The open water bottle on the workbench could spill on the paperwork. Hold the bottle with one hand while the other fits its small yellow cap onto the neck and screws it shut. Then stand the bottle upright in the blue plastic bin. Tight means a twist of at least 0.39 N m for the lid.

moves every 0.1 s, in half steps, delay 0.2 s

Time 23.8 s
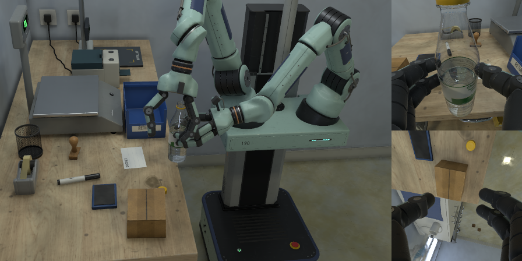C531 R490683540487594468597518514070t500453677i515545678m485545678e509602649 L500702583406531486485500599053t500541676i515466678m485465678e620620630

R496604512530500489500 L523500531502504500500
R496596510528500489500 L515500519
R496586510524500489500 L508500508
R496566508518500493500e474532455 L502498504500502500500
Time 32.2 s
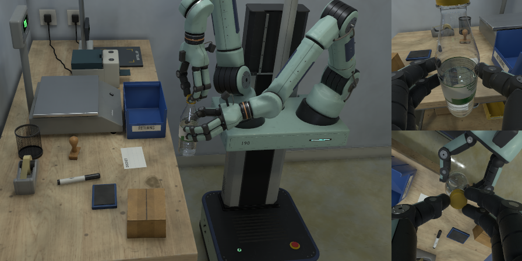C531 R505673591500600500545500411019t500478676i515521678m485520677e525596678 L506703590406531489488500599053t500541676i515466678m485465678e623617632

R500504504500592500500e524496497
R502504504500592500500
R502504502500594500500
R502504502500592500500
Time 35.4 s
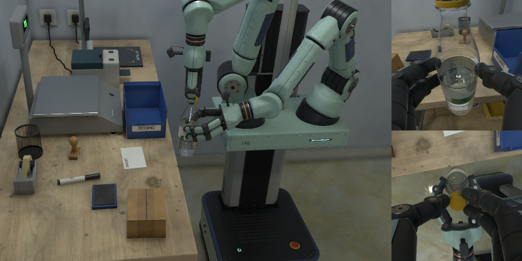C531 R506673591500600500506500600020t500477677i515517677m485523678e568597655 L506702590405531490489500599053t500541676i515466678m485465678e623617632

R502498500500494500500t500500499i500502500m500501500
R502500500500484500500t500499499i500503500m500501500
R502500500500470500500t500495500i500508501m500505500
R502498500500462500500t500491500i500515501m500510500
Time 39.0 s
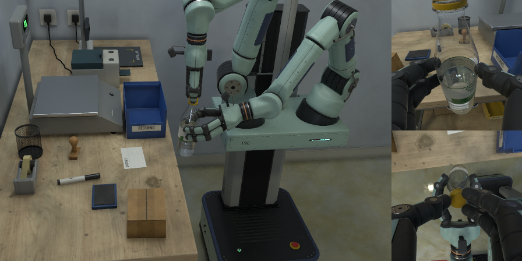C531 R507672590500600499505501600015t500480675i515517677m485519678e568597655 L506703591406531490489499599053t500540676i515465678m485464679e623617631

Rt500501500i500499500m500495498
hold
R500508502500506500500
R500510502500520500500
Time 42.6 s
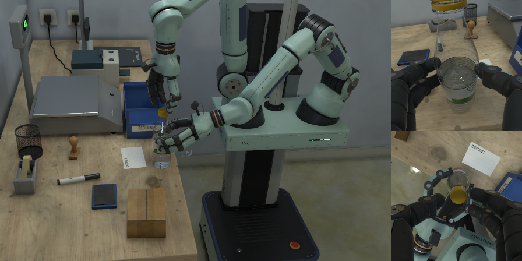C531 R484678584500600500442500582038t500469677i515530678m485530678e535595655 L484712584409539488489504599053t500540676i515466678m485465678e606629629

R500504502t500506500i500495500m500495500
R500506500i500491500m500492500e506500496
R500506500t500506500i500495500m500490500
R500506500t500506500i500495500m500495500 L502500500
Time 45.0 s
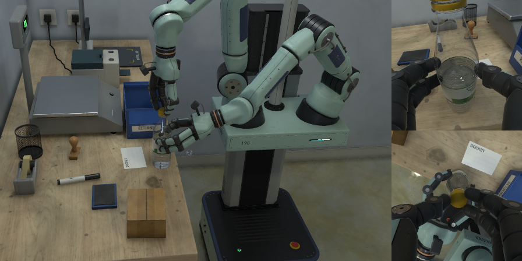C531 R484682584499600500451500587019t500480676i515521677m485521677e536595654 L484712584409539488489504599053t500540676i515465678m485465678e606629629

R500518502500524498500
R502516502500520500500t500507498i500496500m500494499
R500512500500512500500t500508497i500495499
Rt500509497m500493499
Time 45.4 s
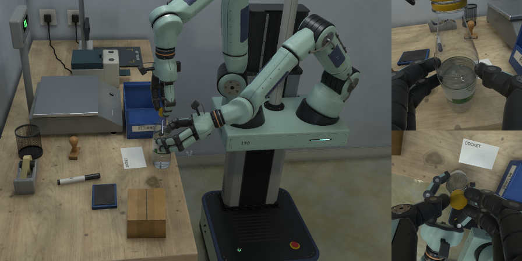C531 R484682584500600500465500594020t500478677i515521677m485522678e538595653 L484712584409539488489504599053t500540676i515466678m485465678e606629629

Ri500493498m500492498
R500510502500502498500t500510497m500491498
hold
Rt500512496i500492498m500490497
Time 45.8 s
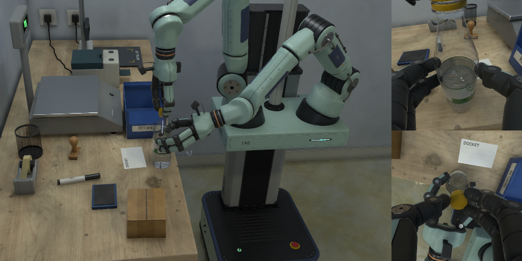C531 R484683584500600500467500594020t500478677i515521677m485522678e538595653 L484712584409539488489504599053t500540676i515466678m485465678e606629629

R502510500500506500500
R504508500500516500500t500513495i500491498m500489497
R504508502500522500500
R504508502500526498500t500515494i500490497m500488496
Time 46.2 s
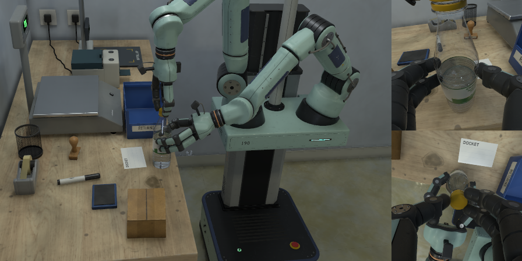C531 R484683584500600500472500596020t500479677i515520677m485522678e539595652 L484712584409539488489504599053t500540676i515466678m485465678e606629629

R504506502500526498500
R504506500502522500500t500516494i500489497m500486496
R504506500500516500500t500517494m500484495e516502489
R504506500500510498500
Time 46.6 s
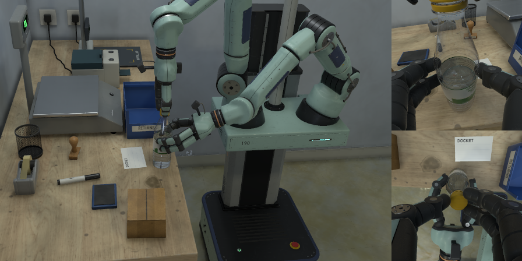C531 R485683584500600500487500599019t500479676i515519677m485523678e541595651 L485712584408539489489504599053t500540676i515466678m485465678e607629629

Rt500518493i500490497m500482494
hold
R502506500500502500500t500520492i500489497m500481494
Rt500516494i500492497m500486495
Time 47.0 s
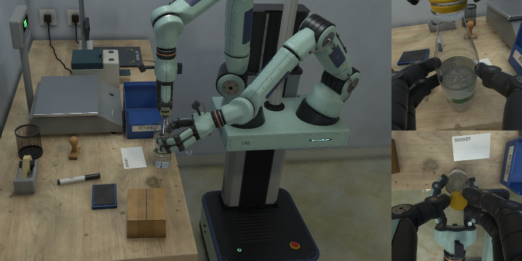C531 R485683584500600500491500600019t500479676i515518677m485523678e542595650 L485712584408539489489504599053t500540676i515466678m485465678e607629629

R502504500t500505498i500497499m500495499
Rt500499500i500501500m500501500
R500502500
R500500500500500500500i500501500m500501500
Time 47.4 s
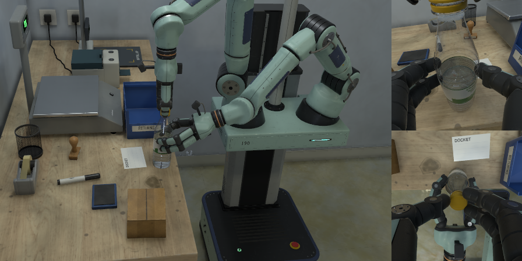C531 R485683584500600500491500600020t500478677i515518677m485523678e542595649 L485712584408539489489504599053t500540676i515466678m485465678e607629629

R500496500500486500500t500499500i500502500m500501500
R502492500500470500500t500497500i500504501m500503500
R500488500500464498500t500496499i500505500m500504499
R500486500500462500500i500504500m500502500
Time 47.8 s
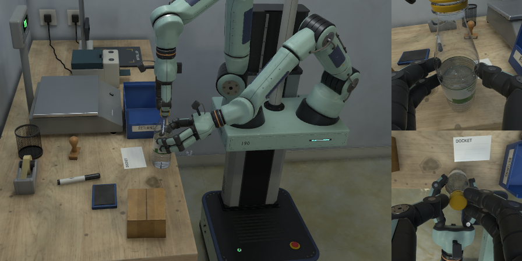C531 R485682584500600500484500599024t500476677i515520677m485525678e542595650 L485712584409539488489504599053t500540676i515466678m485465678e607629629

R498488498500462500500t500499500
R500488500500464500500t500499500m500499500
R500490500500468500500i500501501
R498490500500472500500i500501501
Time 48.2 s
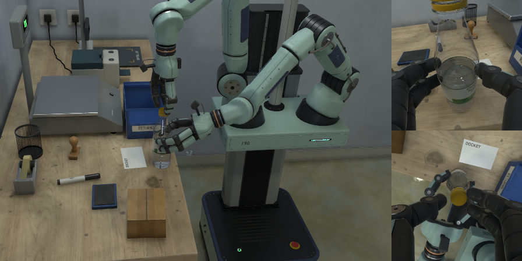C531 R484679584500600500454500589031t500473676i515525677m485528678e537595654 L484712584409539488489504599053t500540676i515466678m485465678e606629629

R500494500500484500500i500501501
R500498500500494500500
hold
hold
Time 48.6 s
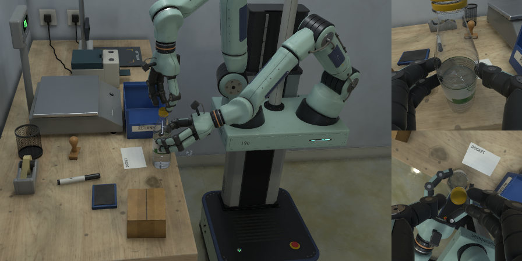C531 R484678584500600500443500582032t500472676i515526678m485527678e535595655 L484712584409539488489504599053t500540676i515466678m485465678e606629629

R500502500t500503500i500496500m500497500
Rt500504500i500495500m500495500
R502502500i500495500
R502502500t500504500i500495500m500495500
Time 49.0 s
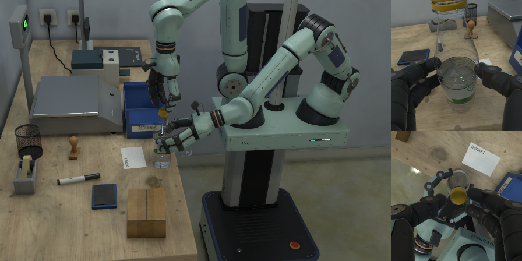C531 R484678584500600500443500582029t500473676i515524678m485526678e535595655 L484712584409539488489504599053t500540676i515466678m485465678e606629629

R502502500t500504500i500495500m500495500
R500502500t500504500i500495500m500495500
R500502502t500504500i500495500m500495500
R500502502t500504500i500495500m500495500
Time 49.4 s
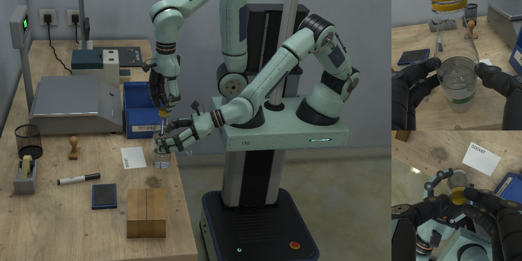C531 R484678584500600500443500582017t500479676i515518678m485519678e535595655 L484712584409539488489504599053t500540676i515466678m485465678e606629629

R502502500t500504500i500495500m500495500
R502502500t500504501i500495500m500495500
R500508500t500504501i500495500m500495500
R500512500t500504500i500495500m500495500
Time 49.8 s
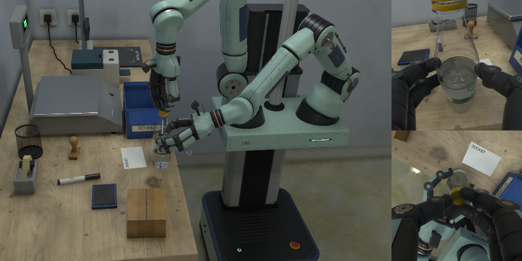C531 R485679584500600500443500582008t500483676i515513678m485514678e535595655 L484712584409539488489504599053t500540676i515466678m485465678e606629629

R502520500t500506500i500496500m500495500 L500500502500500500500
R502526498t500502499i500501500m500501500
R502532498t500510495i500496498m500496498
R500538498t500517491i500490496m500490496 Lt500480495m500520494
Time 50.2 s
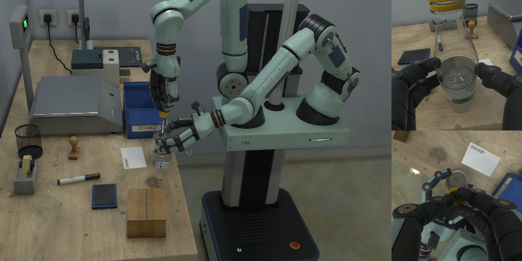C531 R484679584499600500443500582001t500485678i515508677m485509677e535595655 L485712584409539488488503599053t500540676i515465678m485464678e606629629

Rt500523489i500486495m500485495
Rt500520491m500488496
R500530506t500516493 L500500500
R500530506
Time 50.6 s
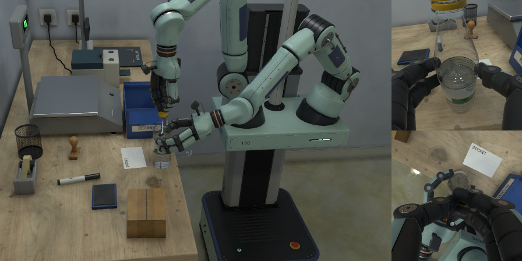C531 R485680583499600499443500582000t500491674i515502674m485502673e535595655 L484712584409539488488503599053t500540676i515465678m485464678e606629629

hold
R498532504
R498536506504502498500
R498540506504506498500
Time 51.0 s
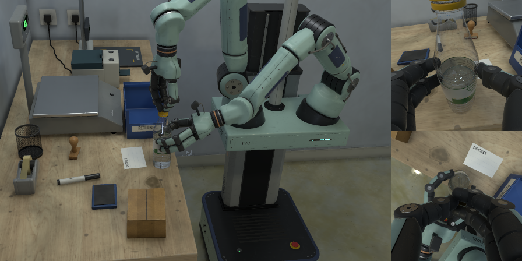C531 R485680583499600498443501582000t500492674i515502673m485502673e535595655 L484712584409539488488504599053t500540676i515465678m485464678e606629629

R500542506504512498500
R498544506504518498500e499502488
R498544506504522498500
R498544508504522498500
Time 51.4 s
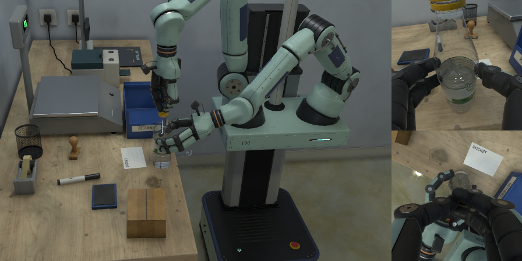C531 R485681583499600498449502586000t500492673i515501673m485502673e536595655 L484712584409539488488503599053t500540676i515465678m485464678e606629629

R498544508506522498500
R496544508506518498500
hold
hold
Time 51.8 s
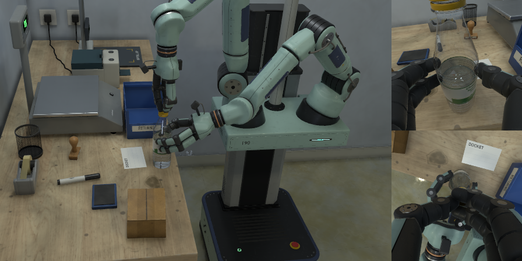C531 R485681583499600498461502592000t500493673i515501672m485502672e537595653 L484712584409539488489503599053t500540676i515465678m485464678e606629629

hold
R496532506t500511495i500498500m500497500
R498520508t500497500i500511503m500510503
R498506506t500482503i500520505m500525506
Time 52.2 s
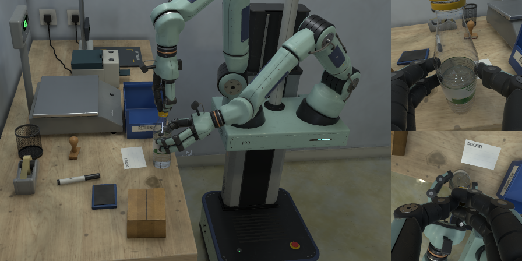C531 R485681583500600498462502592000t500492673i515500673m485502672e537595654 L484712584409539488489503599053t500540676i515465678m485464678e606629629

R498496506504498500500t500478503i500528505m500523505
R498494506502484500500t500475503i500527505m500522505
R500496506502470500500t500487501i500524503m500524503
R502498504500462500500t500495501i500517502m500517502
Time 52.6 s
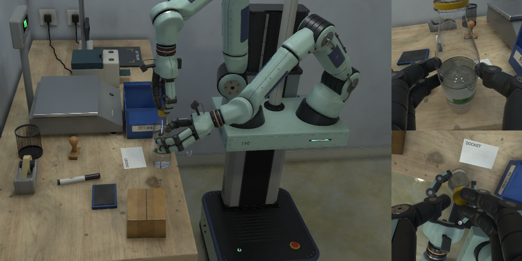C531 R484679584500600500458500591027t500472676i515523676m485521677e537595654 L484712584409539488489504599053t500541676i515467678m485465677e606629629

R502496502500462500500i500504501m500506501
R502496504500462500500i500497500m500498500
R500498504500466500500
R500506502500480500500 Li500515496m500518495
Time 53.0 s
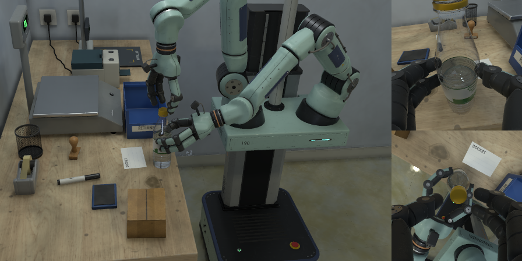C531 R485679585500600500435500576045t500467677i515535678m485535678e535595657 L484712584409539488488503599053t500541676i515466678m485466677e606629629

R502514500m500498500
R502518500i500499500m500499500
R502516500
R500512500
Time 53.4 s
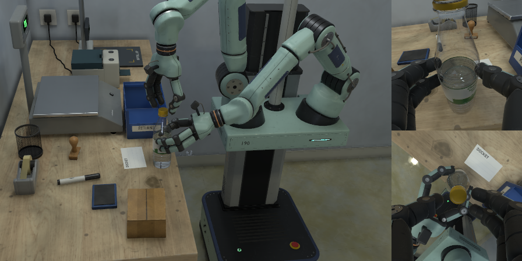C531 R485681585500600500428500570042t500467677i515532678m485532678e534595657 L484712584409539488488503599053t500541676i515466678m485465677e606629629

R500508500
hold
hold
hold
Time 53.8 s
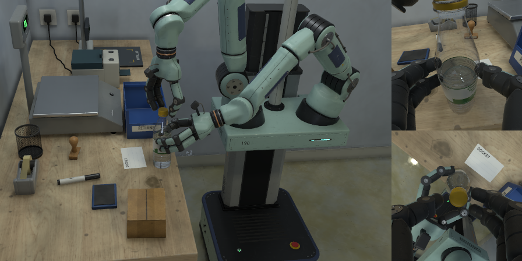C531 R485683585500600500428500570042t500467677i515532678m485532678e533595657 L484712584409539488488503599053t500541676i515466678m485465677e606629629

Rt500504500i500496500m500496500
Rt500506500i500495500m500495500
Rt500506500i500495500m500495500
Rt500506500i500495500m500495500
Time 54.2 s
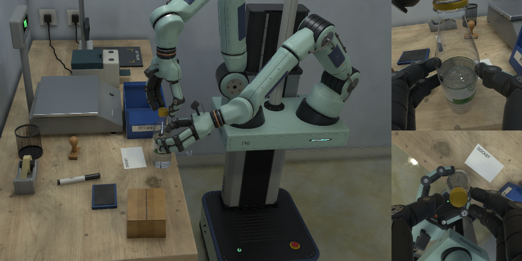C531 R485683585500600500428500570036t500470677i515529678m485529678e533595657 L484712584409539488488503599053t500541676i515466678m485465677e606629629

Rt500506500i500495500m500495500
Rt500506500i500495500m500495500
Rt500506500i500499500m500495500
Rt500500499m500495500
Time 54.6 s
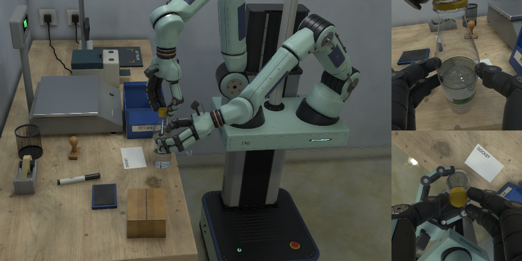C531 R485683585500600500428500570025t500476677i515525678m485523678e533595657 L484712584409539488488503599053t500541676i515466678m485465677e606629629

Ri500500499m500495500
Rt500499499m500495500
Rm500498500
Rt500508498i500494499m500495498
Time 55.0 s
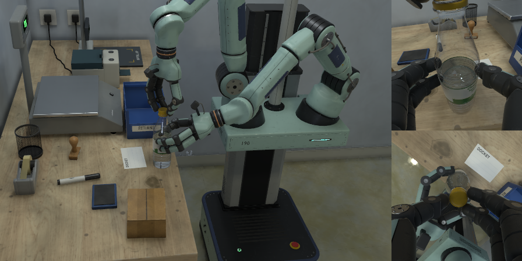C531 R485683585500600500428500570023t500476677i515525678m485519678e533595657 L484712584409539488488503599053t500541676i515466678m485465677e606629629

Rt500513495i500490497m500492496
Rt500513495
Rt500514495i500489497m500491497
Rm500491497
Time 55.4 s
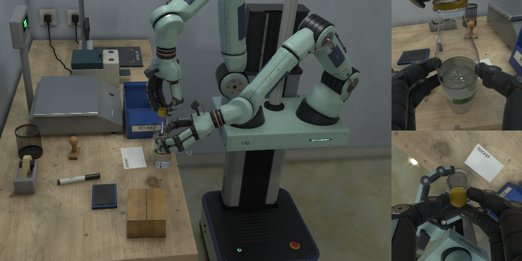C531 R485683585500600500428500570020t500478676i515524678m485517678e533595657 L484712584409539488488503599053t500541676i515466678m485465677e606629629

hold
Ri500488496
hold
R500500500500502500500
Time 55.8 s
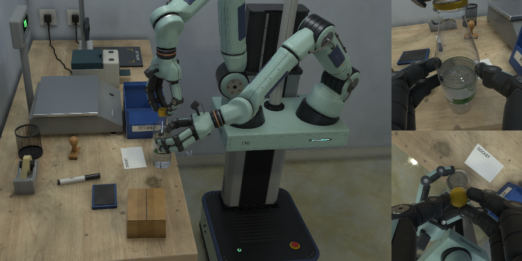C531 R485683585500600500428500570019t500479676i515524678m485517678e533595657 L484712584409539488488503599053t500541676i515466678m485465677e606629629

R500500500500516500500e508500492
R500502498500530500500
R500502498500536500500t500514494i500488496m500490496
R500502498500538500500t500516494i500486496m500489496
R498502498500540500500t500518492i500484495m500487495
